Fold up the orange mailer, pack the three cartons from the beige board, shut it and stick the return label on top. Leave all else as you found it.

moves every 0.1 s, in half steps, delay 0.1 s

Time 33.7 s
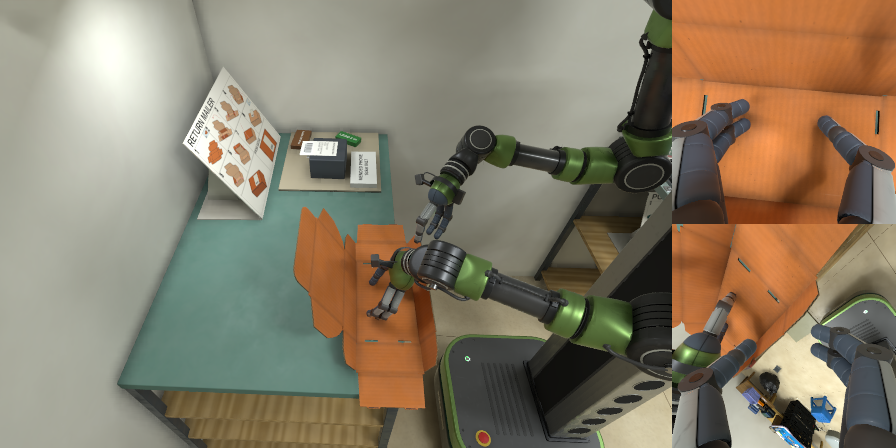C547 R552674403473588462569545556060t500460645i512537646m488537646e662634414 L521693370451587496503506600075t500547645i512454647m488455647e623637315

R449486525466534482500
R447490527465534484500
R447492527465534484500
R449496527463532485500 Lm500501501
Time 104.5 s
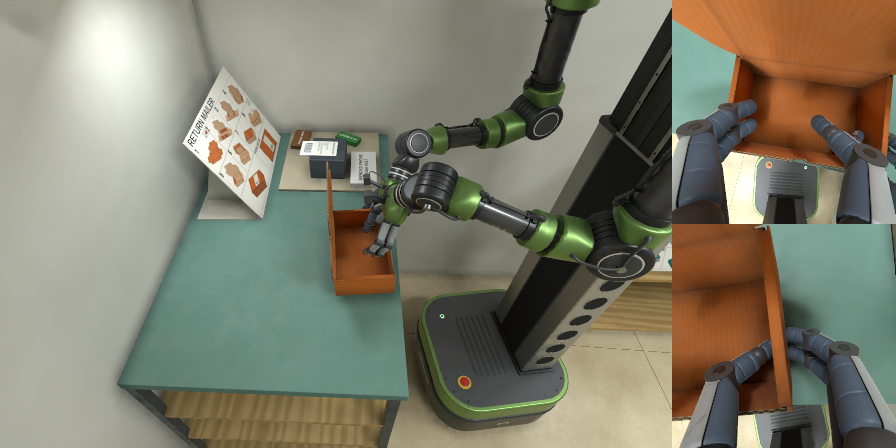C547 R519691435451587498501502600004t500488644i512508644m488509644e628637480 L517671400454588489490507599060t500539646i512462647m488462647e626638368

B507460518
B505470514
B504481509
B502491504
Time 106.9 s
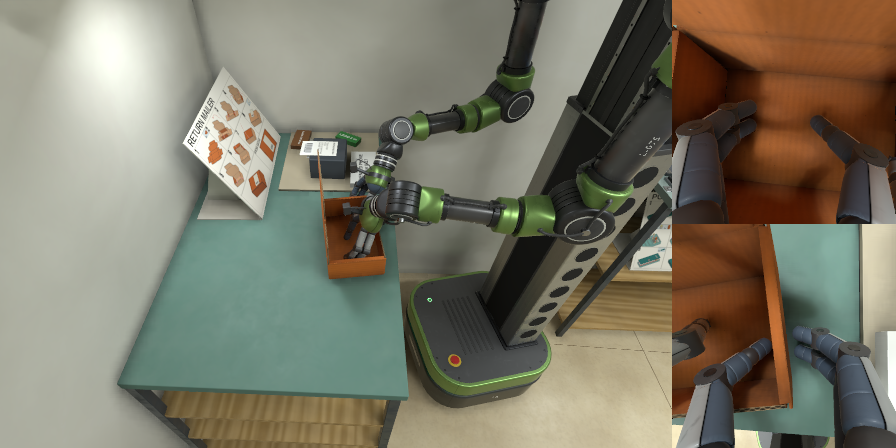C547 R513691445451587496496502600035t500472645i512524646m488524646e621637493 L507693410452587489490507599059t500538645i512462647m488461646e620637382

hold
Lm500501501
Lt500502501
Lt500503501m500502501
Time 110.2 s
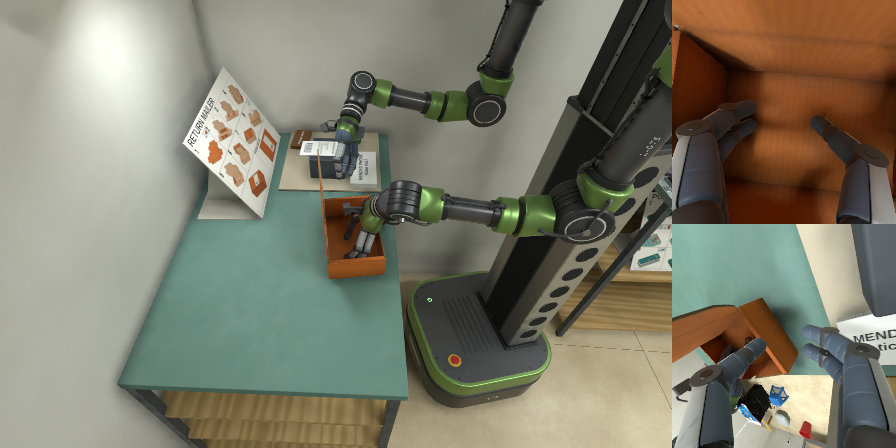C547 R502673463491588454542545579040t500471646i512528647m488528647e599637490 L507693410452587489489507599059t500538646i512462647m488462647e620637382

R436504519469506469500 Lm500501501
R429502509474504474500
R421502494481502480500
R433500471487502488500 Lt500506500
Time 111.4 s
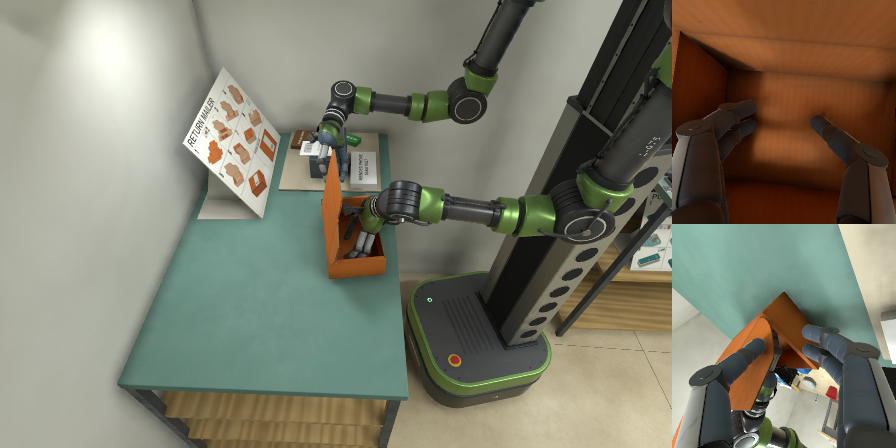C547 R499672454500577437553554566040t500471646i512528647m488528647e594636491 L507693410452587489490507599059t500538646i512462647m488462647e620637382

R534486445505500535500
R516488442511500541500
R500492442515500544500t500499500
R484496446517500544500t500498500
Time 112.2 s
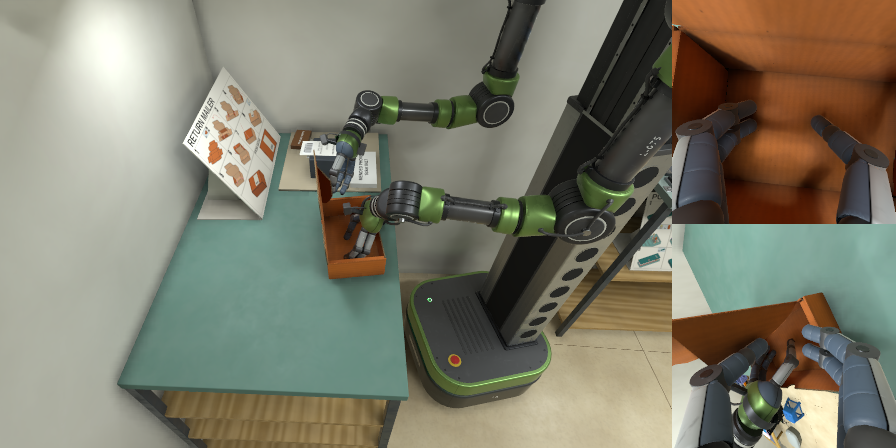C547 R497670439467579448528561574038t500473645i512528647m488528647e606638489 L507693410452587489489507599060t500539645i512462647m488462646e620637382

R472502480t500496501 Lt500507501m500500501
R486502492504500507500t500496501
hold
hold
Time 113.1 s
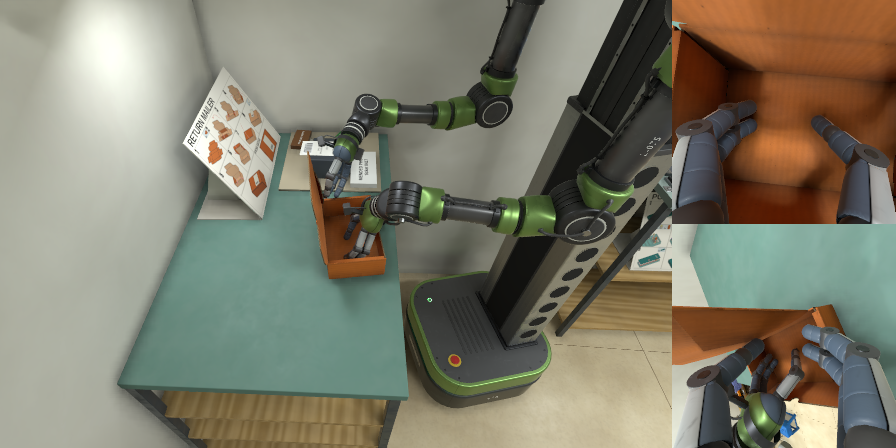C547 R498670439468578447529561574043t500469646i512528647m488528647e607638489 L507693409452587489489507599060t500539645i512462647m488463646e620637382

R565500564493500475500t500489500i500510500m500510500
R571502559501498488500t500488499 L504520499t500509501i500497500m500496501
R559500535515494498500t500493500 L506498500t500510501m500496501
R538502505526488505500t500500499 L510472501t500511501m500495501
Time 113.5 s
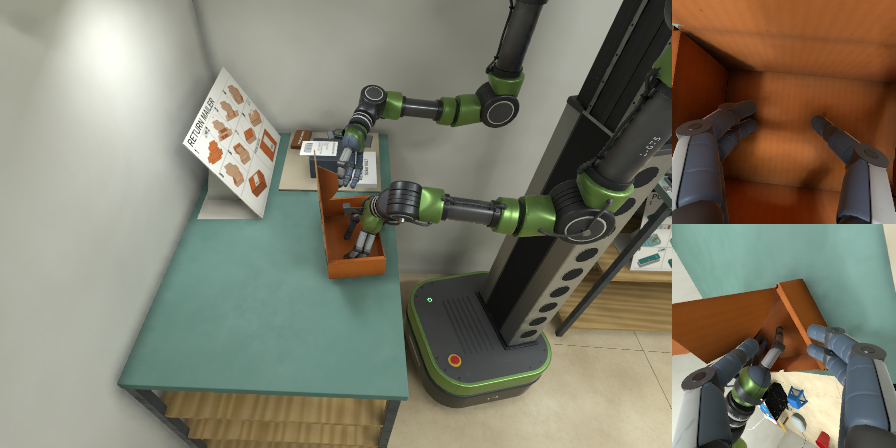C547 R509670449478580444536560571061t500459646i512536647m488536647e614637489 L507693409452587489489507599060t500539645i512461647m488462646e620637382

R519502478535484510500t500503500 L522434502i500499500
R509502461540482513500 L533398501501500498500t500499500i500504500m500504500
R507500452541480516500 L543392494507496498500t500492499i500512500m500511499
R506500448543480518500 L545404480514490494500t500491499m500512499
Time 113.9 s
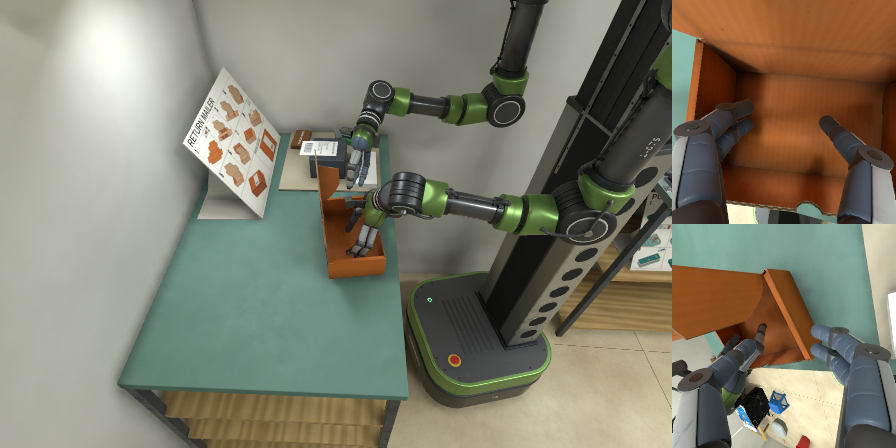C547 R511670446478588458527547584060t500461645i512538647m488538647e615637489 L510683410454588489490507599070t500547646i512461647m488460647e624638381

R507502446542480520500 L536428462524484490500t500490499i500505500m500506499
R506504443540480520500 L525448447533480486500t500488500i500504500m500505500
R504504443540480522500 L514466435535476485500t500499500i500501500m500501500
R502502442540482522500 L508476427538476484500t500494499i500508499m500507499
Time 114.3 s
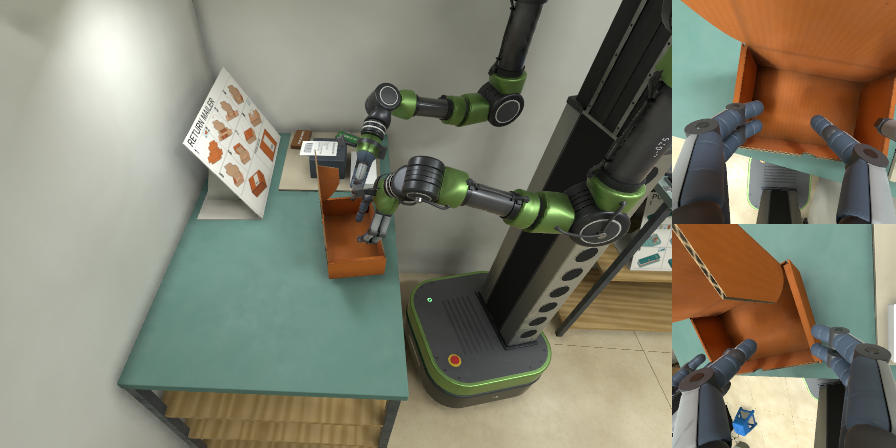C547 R512671438472593476513528595060t500461645i512538647m488538647e612638490 L516672404459591498481494598048t500535646i512470647m488469646e627638380

R504502443539482524500 L501482423538474482500t500497500i500502500m500502500
R505504445537482525500 L493486421538474482500t500492499i500505499m500504499
R503514451533484524500 L485490419538476482500t500483496i500510497m500511498
R497526460529486521500 L480494417538478482500t500498500i500500499m500501500
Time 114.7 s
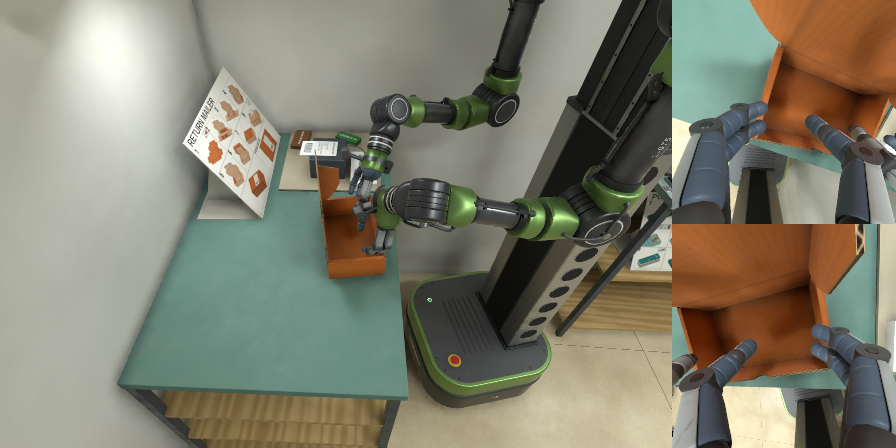C547 R512672429462592493501508600060t500461645i512538647m488538647e609638489 L516669392468594512466476591039t500530645i512475646m488473646e623637379

R490544468524490517500 L475502418539480480500i500496501m500497501
R486560475519492514500 L470506421541482478500
R480580484 L465510426540484476500
R476590491 L464512430540486476500
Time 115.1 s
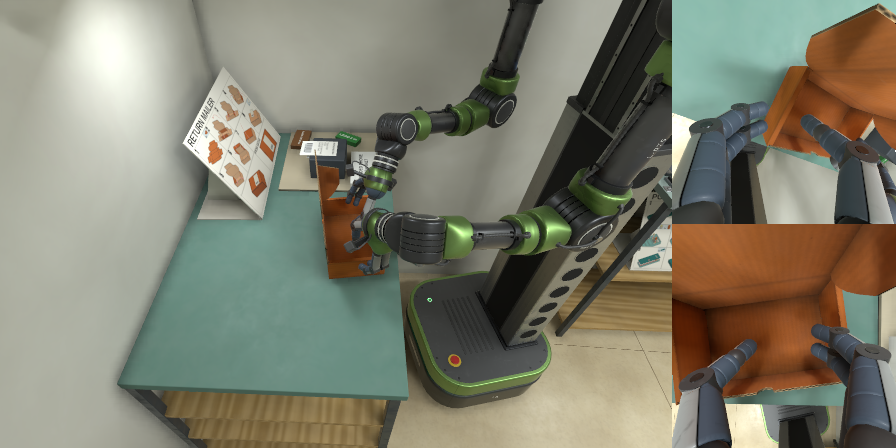C547 R510679424453588503495494600060t500461645i512538647m488538647e607638487 L512669380476592530453462580038t500529645i512473646m488473646e613636375

R478584496 L462514435540488476500
R485570500 L464516442541492474500
R493550502 L465516448539494472500
R498536501 L467516455537494473500
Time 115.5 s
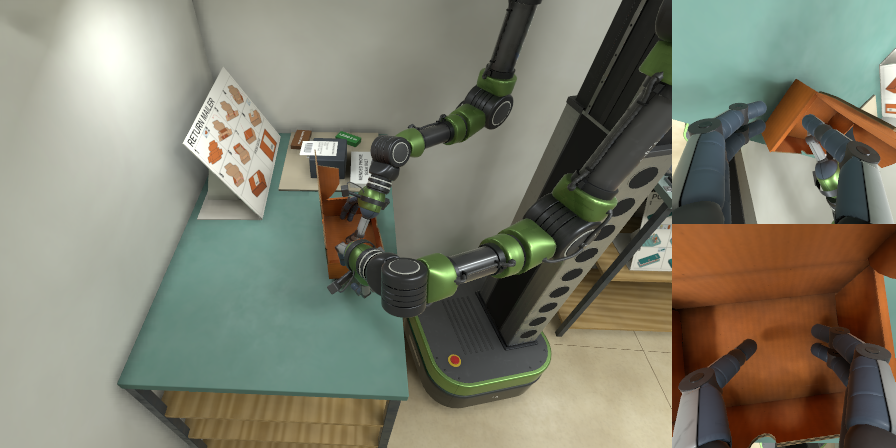C547 R506692423452588504494492600060t500461645i512538647m488538647e604637486 L506672370487586550442452566040t500529645i512473647m488472647e600632366

R499522502 L477510471526496480500
hold
R503520505
Rt500498501
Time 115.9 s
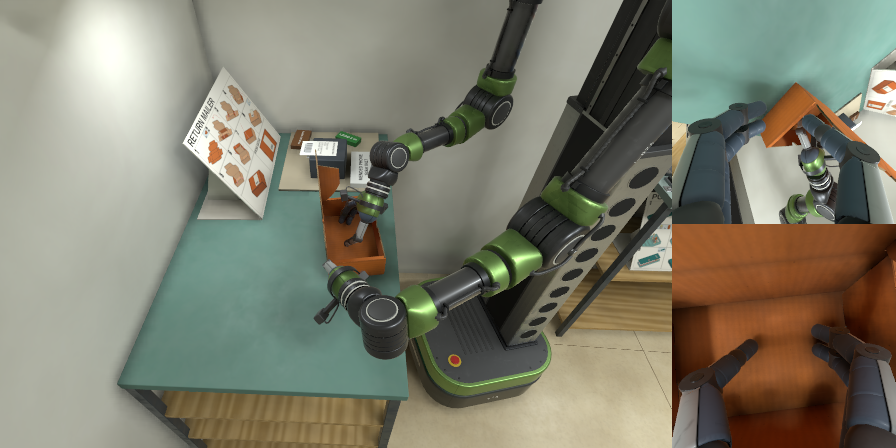C547 R506693423451587503494493600059t500462645i512538647m488539646e604637486 L502673365494579562436450558040t500529645i512473647m488472647e592628361

Rm500499501 L498500501
Rt500497501
hold
R503522505 L484500506
Rm500498502 L453500514
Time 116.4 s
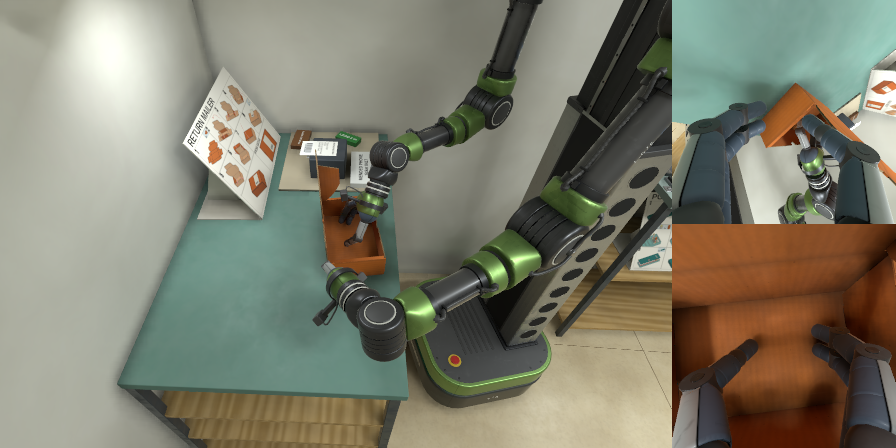C547 R506693423451587503494493600059t500462645i512538647m488539646e604637486 L502673365494579562436450558040t500529645i512473647m488472647e592628361

R503524505t500496502 L441500533
L455498558
R503524505 L490500566
Rt500495501 L528498549500498500500
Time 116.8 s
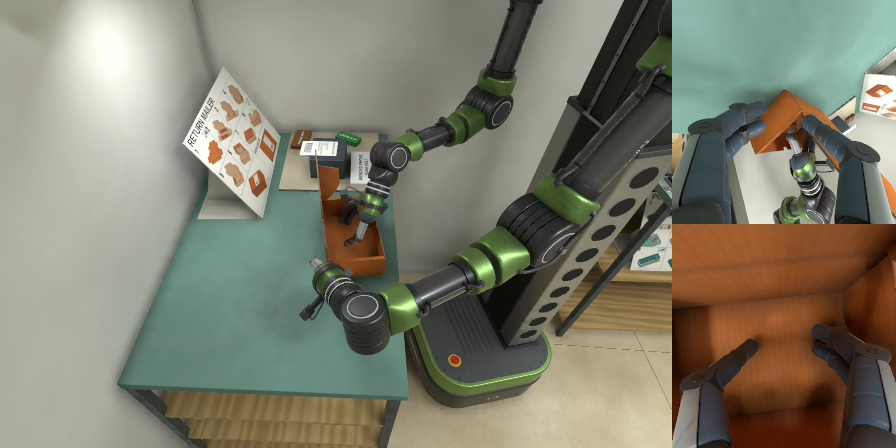C547 R506693423451587503494493600059t500463646i512538647m488539647e604637486 L495673371495579562436450558040t500529645i512472647m488472647e587626362

Rt500494501 L554494530501498502500
L567492521505496505500
Rm500498501 L563488526506496510500
Rt500494500 L554486538503496518500
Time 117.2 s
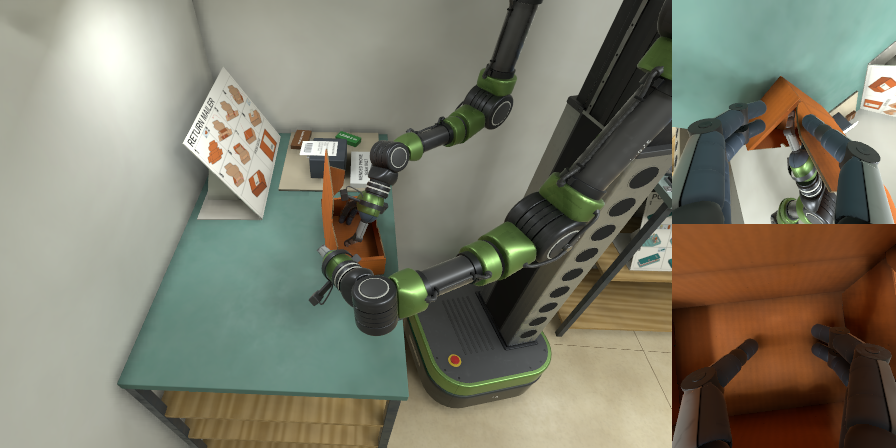C547 R506693423451587503494493600059t500462646i512538647m488538647e604637486 L502672376492578562436448557040t500530645i512472647m488472647e598632367

L540484551497498524500
Rt500493500 L522486560489500532500
L503488561483500539500t500500501
L488492557478500540500
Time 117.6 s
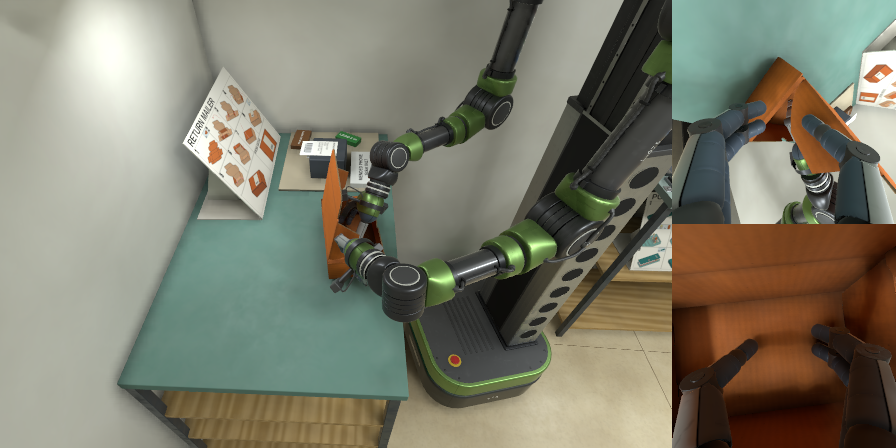C547 R506693423451587503495493600059t500462645i512538647m488538646e604637486 L508670383480578560442442557039t500528645i512472647m488472647e610636373

Rt500493501 L475496551476500541500
L464498548475500539500t500502501
L455502543476500535500t500503501
Rt500493501 L448502535477500529500t500504501
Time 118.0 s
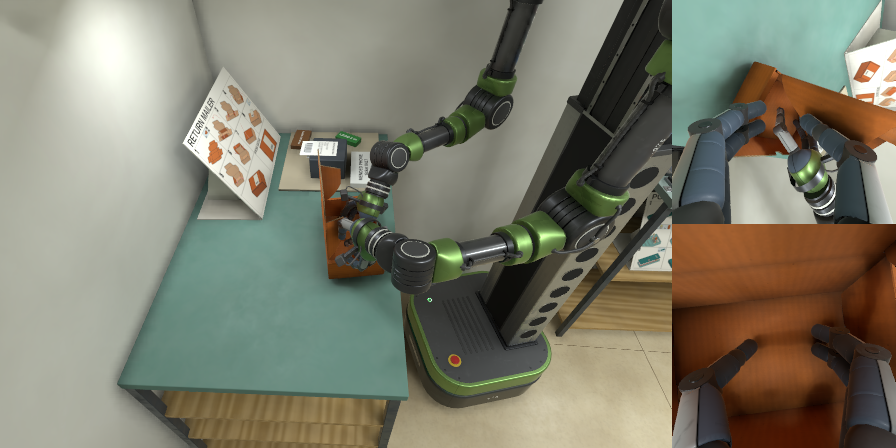C547 R506693423451587503495493600059t500462645i512538647m488538646e604637486 L504669391463579549456438565037t500527646i512472647m488472647e615637376

L454502524482500520500
L469502514488500511500t500504500
Rt500493501 Lt500504500
Rm500499502
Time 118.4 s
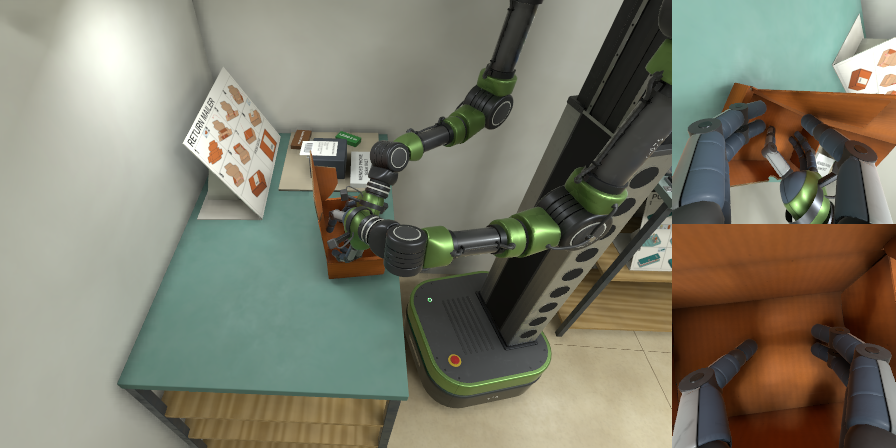C547 R506693423451587503495493600060t500461645i512538647m488538646e604637486 L498670395454578542462440571039t500528646i512472647m488472647e614636377

hold
Lt500503500
Rt500493501 L501500498501500498500
L520500489509500490500
L542498477518500480500
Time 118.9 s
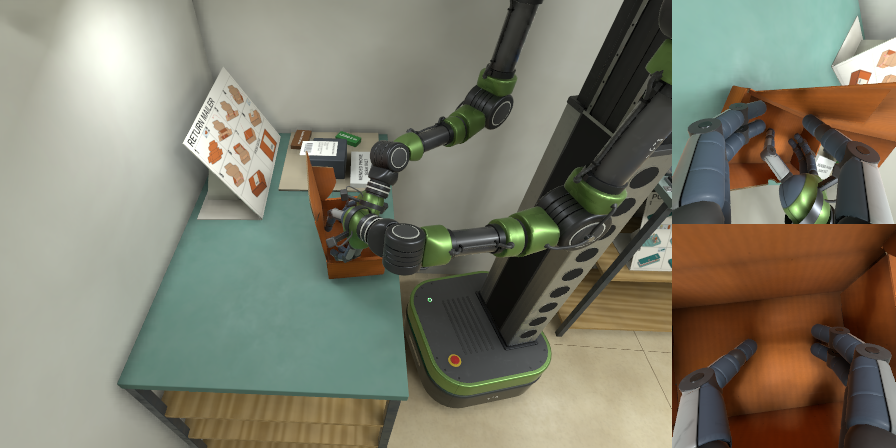C547 R506693423451587504495493600060t500461645i512538647m488537647e604637486 L498669395454579542462440571041t500530645i512472647m488472647e614636377

Rm500500501 L556500464524500474500
Rt500493501 L561500455523500471500t500500501
L570502449517502478500t500499500
L579506448509504484500
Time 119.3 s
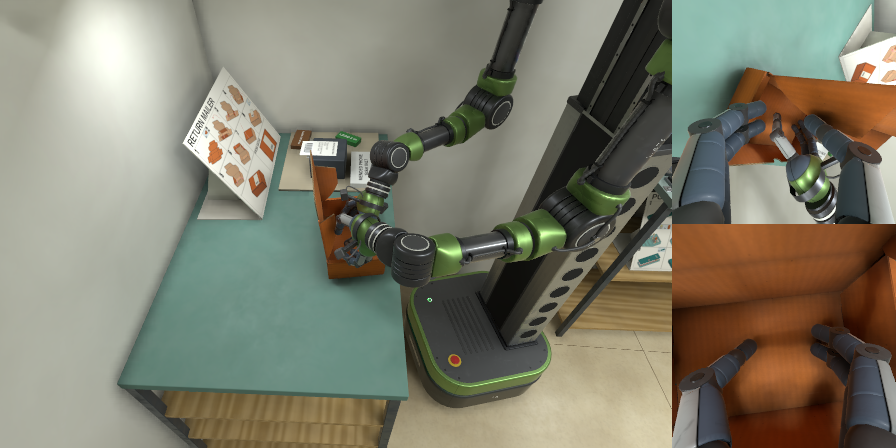C547 R506693423451587503495493600060t500461646i512538647m488537647e604637486 L506669389465578551454438564042t500531646i512472647m488472647e616637376

Rm500500501 L577520457497510489500t500498500
L567534469488518492500
Rm500501501 L550548483483524493500t500499500
R503520503t500490501i500503500m500503501 L535554493483528495500
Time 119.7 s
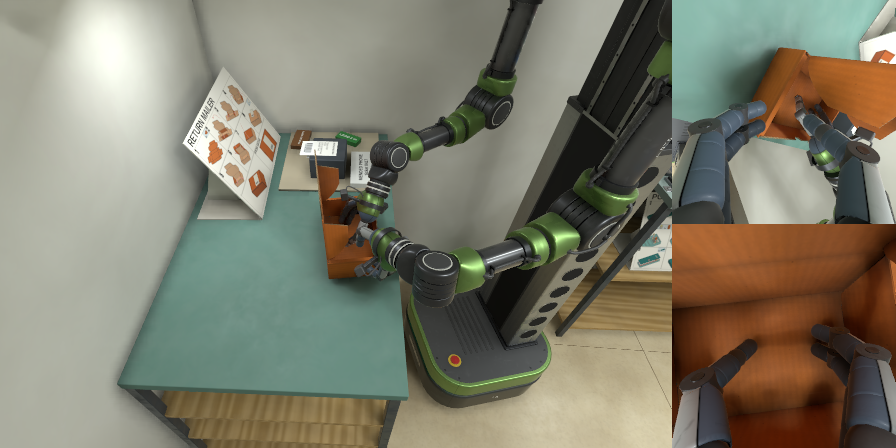C547 R506693423451587503495493600060t500461646i512538647m488537647e604637486 L519672383473581552455442567040t500530646i512472647m488472647e620637377

R505498504t500489501m500504501 L521552498485522496500
R510470503m500505501 L512546501490514497500
R522432502t500489500 L505540504
R535396508t500493499i500505500m500506500 L505532505
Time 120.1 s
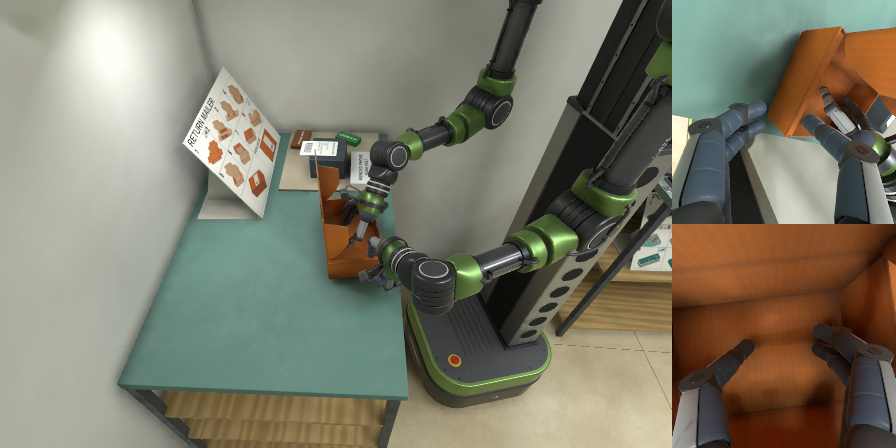C547 R507692423452588503494493600071t500453647i512540647m488541648e605638486 L522681382480585548462448576040t500529646i512472647m488472647e619637376

R551386533498510501500t500498499i500507500m500507499 L505520505
R554394565496522501500t500501499 L505514504t500499500
R548412601492538500500m500503499
R534428630487550501500 Lt500497500
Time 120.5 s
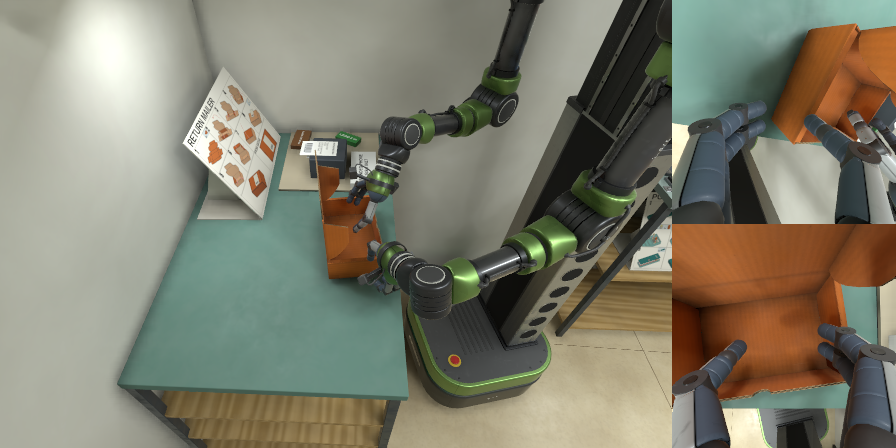C547 R514674429452588505501495600080t500450645i512546647m488547647e613637492 L522683382479585549462447576042t500532646i512472647m488472647e619637376

R516440648485560500500 Lt500496500
R500446656485568500500 Lt500495500
R482454659485572500500
R471464660485576500500 Lt500495500
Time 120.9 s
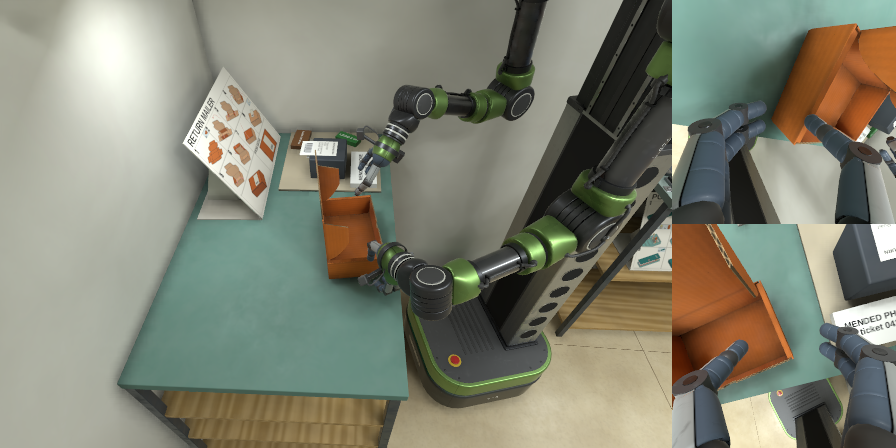C547 R517664452455589513533503594079t500451645i512547647m488547647e624636495 L522683382479585549462447576042t500531645i512472647m488472647e619637376

R466480663488576499500 Lt500494500
R464494664488578497500
R454504664488576497500
R440508662486574498500 Lt500493500
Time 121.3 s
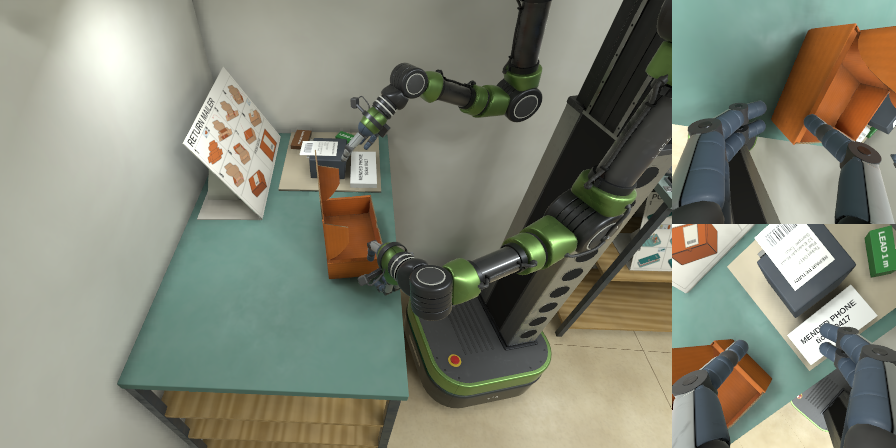C547 R512661478464591523568509573079t500451645i512547647m488547647e625636491 L522683382479585549462447576042t500531646i512472647m488472647e619637376

R423512655486572498500
R411516652488568499500 Lt500493499
R403522645488564497500 Lt500493499
R394528639487558494500 Lt500492499
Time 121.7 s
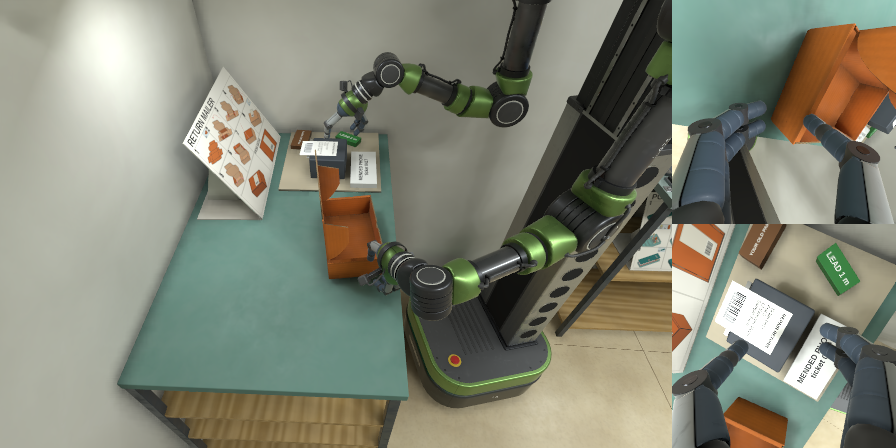C547 R500663502476593527591512540079t500451645i512547647m488547647e610638489 L522683382479584549463447576041t500531646i512472647m488472647e619637376

R386534630486554492500
R380538622485550487500
R375544612485546481500 Lt500492499
R376544600485540479500
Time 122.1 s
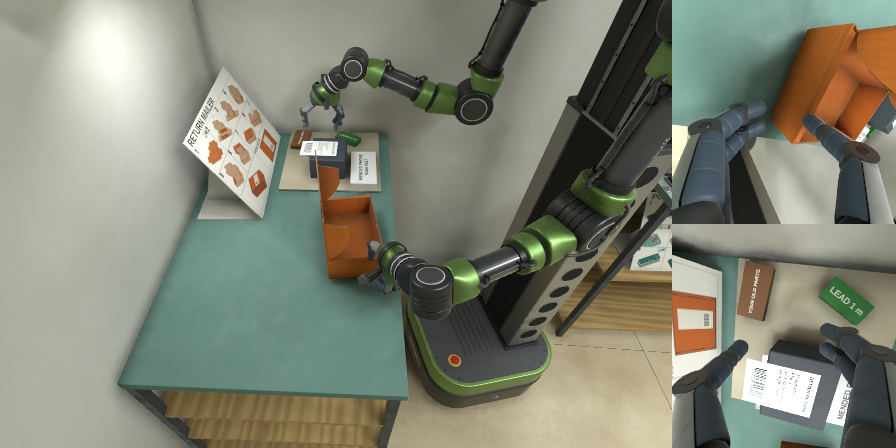C547 R483669523489596524599509511079t500451645i512547647m488547647e586635494 L522683382479584549463447576041t500530646i512472647m488472647e619637376

R408532570490528483500
R448516537494516490500 Lt500492499
Lt500492499
R495500503
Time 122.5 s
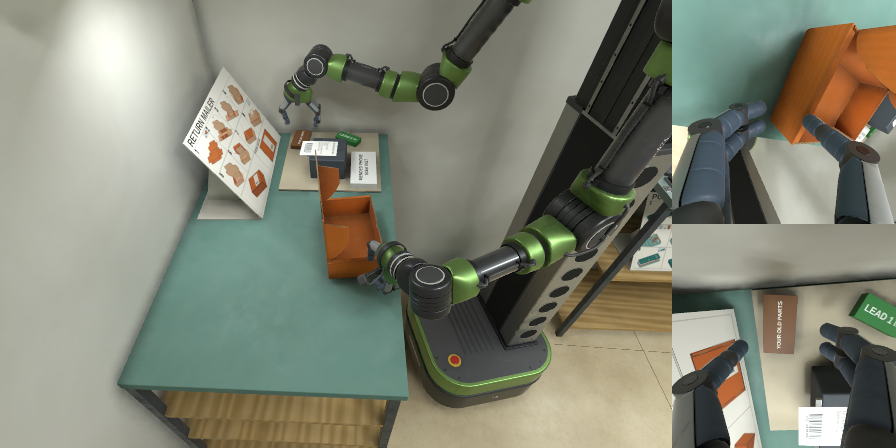C547 R470674534501598519600500495079t500451645i512547647m488547647e569628500 L522683383479584549463447576040t500529645i512472647m488472647e619637376

hold
Lt500492499
hold
R498522501
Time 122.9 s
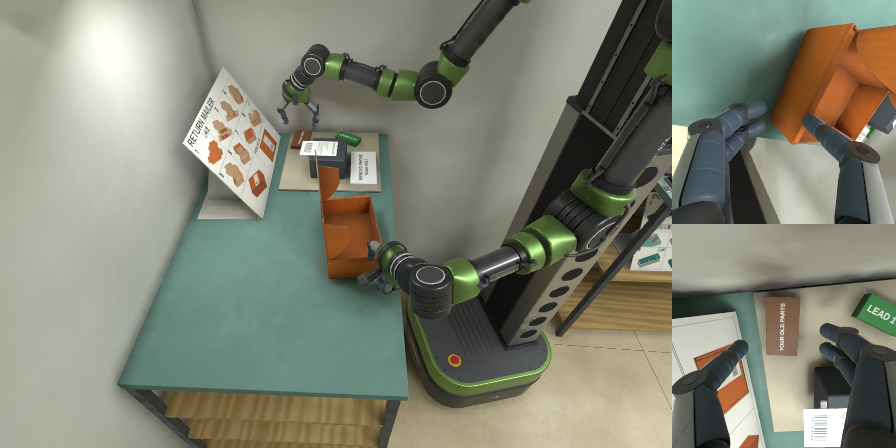C547 R469674534501598519600500495079t500451645i512547647m488547647e569628500 L522683383479584549463447576040t500530645i512472647m488472647e619637376

R496560507
R495590509t500509500i500492500m500491500 Lt500491499
R495598509t500513500i500489500m500488500
R497578503t500512500i500489500m500488500
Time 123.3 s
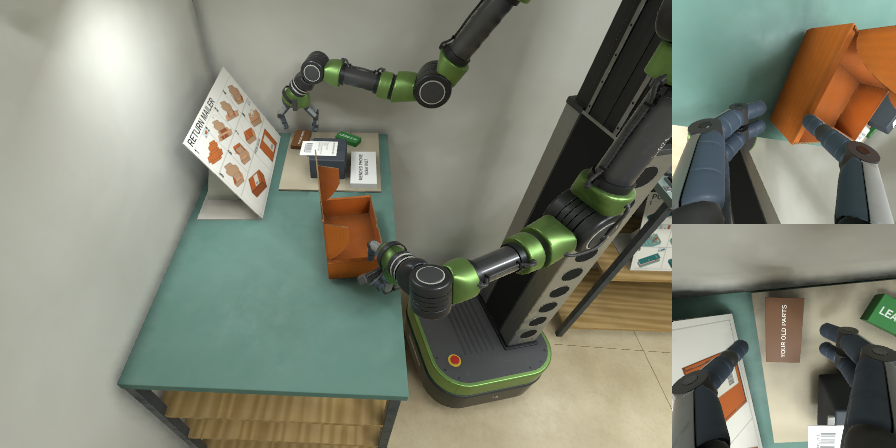C547 R468684535501598519600499495073t500454645i512544647m488544647e568628500 L522683383479584549463447576040t500530645i512472647m488472647e619637376

R499548502t500512500i500488500m500488500
Rt500501500i500499500m500499500 L506512502
Rt500504499i500497499m500498499
Rt500505499i500496499m500498499
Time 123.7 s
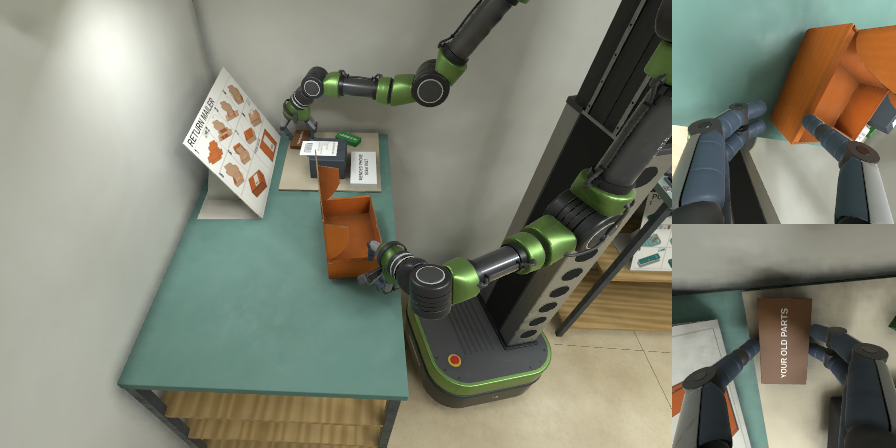C547 R468692536501598519600500495054t500464645i512536647m488534647e568627501 L522683383479584549463447576040t500529646i512472647m488472647e619637376

Rt500508499i500493499m500494499
Rt500508499i500492499m500494500
Rt500509499i500491499m500493500
Rt500510498i500490498m500492499
Rt500511498m500491498
R502486499i500490498
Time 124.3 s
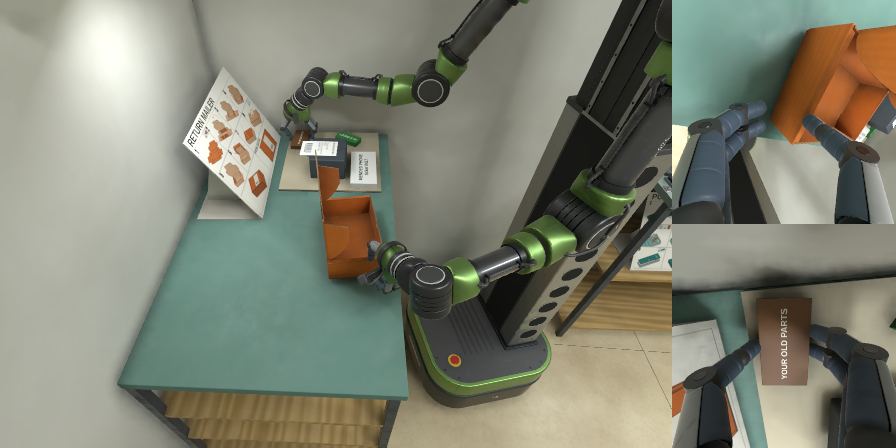C547 R468692536501598519600500495050t500467645i512534646m488533646e568627501 L522683383479585549463447576040t500530646i512472647m488472647e619637376

R504466499 Lt500490499
R515444498501498504500
R534430497504496509500
R561420490506490514500
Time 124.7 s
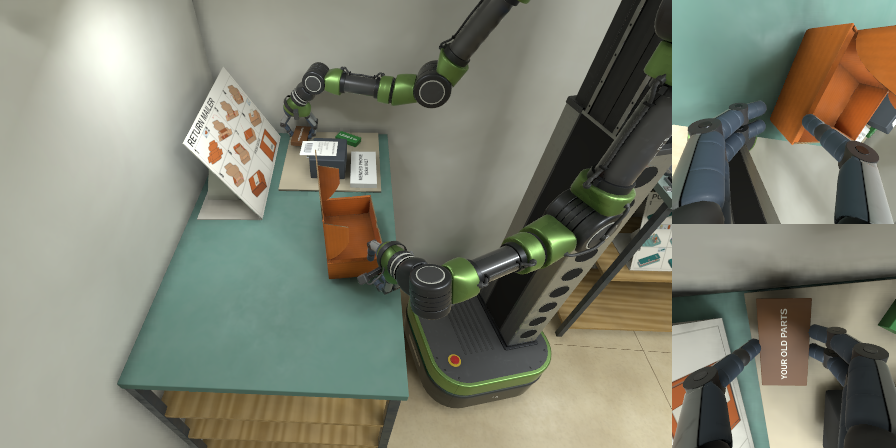C547 R470685535499598520600502496050t500467645i512534646m488532646e571629500 L522683383479584549463447576040t500529646i512472647m488472647e619637376

R588416475508482517500
R606416455510474517500
R615420431508468515500
R613426409509462511500
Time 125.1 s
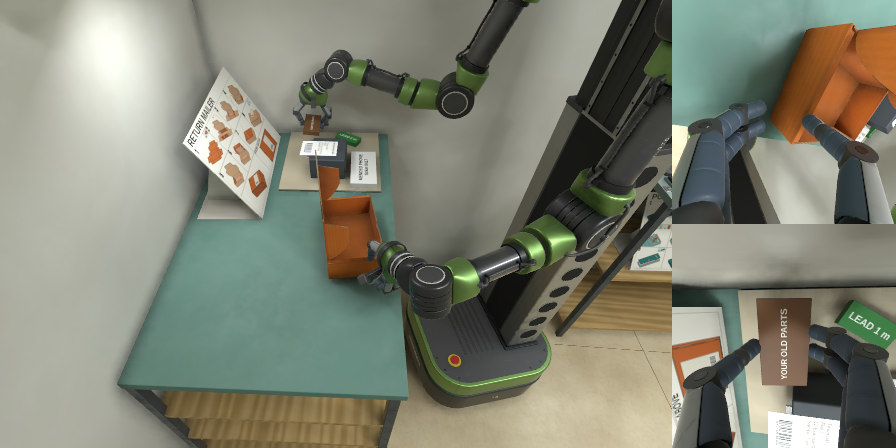C547 R484672530487596523599511508050t500467645i512534646m488532646e590636494 L522683383479584549463447576040t500529646i512472647m488472647e619637376

R607434393508458508500
R600444381509452505500 Lt500491498
R594452373508448502500
R586460364506444500500
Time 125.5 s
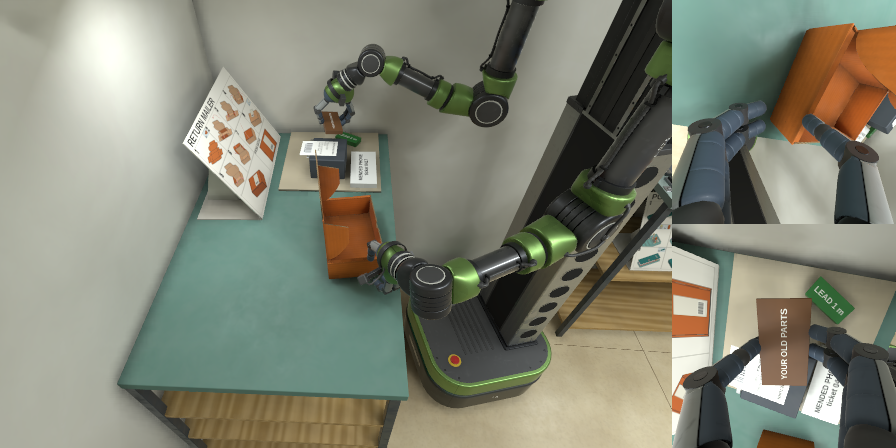C547 R500662512477594524593514533050t500467645i512534646m488532646e610638489 L522683383479584549463447576040t500529646i512472647m488472647e619637376

R579466360504440499500
R572474354505436497500
R567480351505434497500
R560486347505430497500 Lt500490498
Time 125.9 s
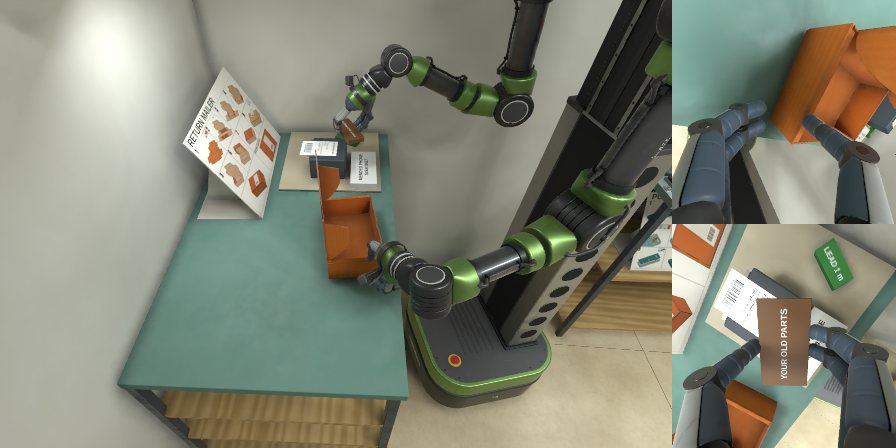C547 R512657489471594519577512562050t500467645i512534646m488532646e623637489 L522683383479584549463447576040t500529645i512472647m488472647e619637376

R552492344505426497500
R545500342505424497500
R536508342505422495500
R527516339505422495500
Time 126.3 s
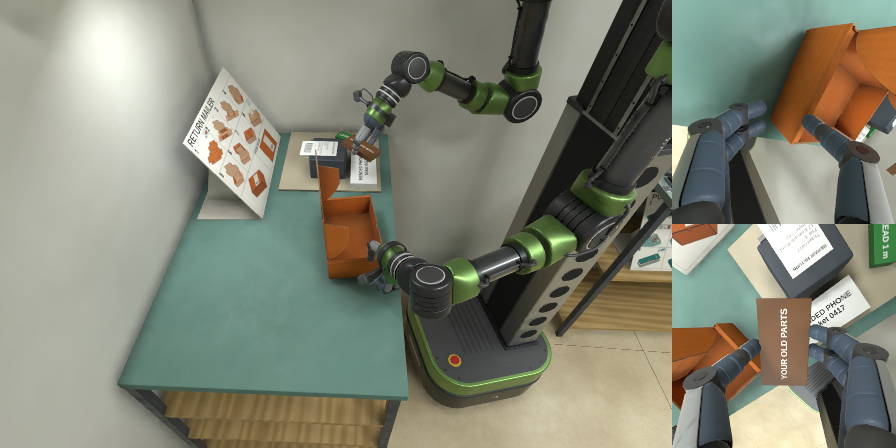C547 R519657464466594510547508588050t500467645i512534646m488532646e625636492 L522683383479584549463447576040t500529645i512472647m488472647e619637376

R514526340506422493500
R496538343507424491500 Lt500491499
R476554350506426487500
R450568367507434483500
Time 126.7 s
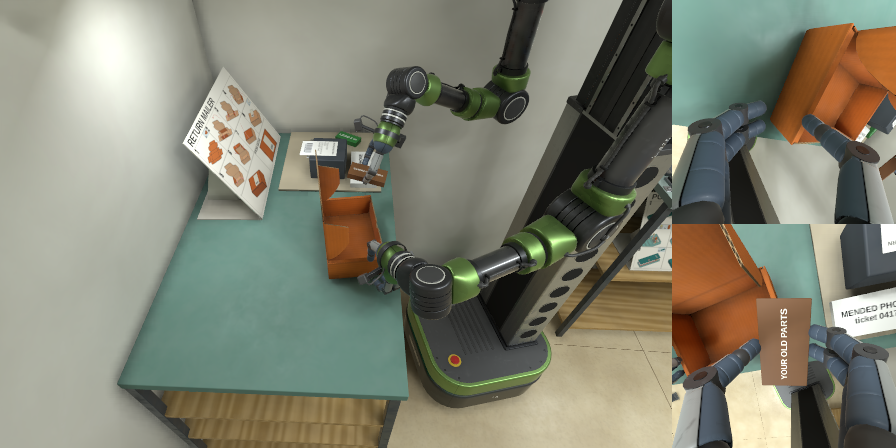C547 R519662440468595500507503600050t500467645i512534646m488532646e613638491 L522683383479585549463447576040t500529645i512472647m488472647e619637376

R425582391507442477500
R424574424507458477500
R448548456502474484500
R476522481
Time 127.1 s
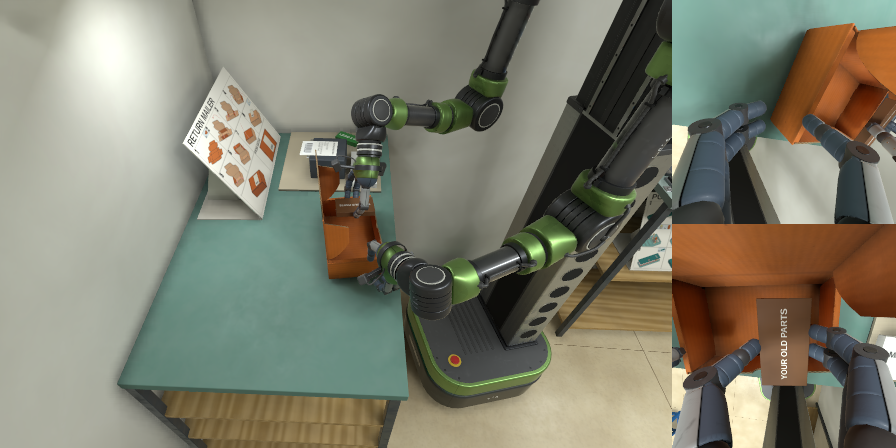C547 R509674425480598497481499598050t500467645i512534646m488532646e593636481 L522683382479584549463446576040t500529646i512472647m488472647e619637376

hold
hold
hold
R500530500
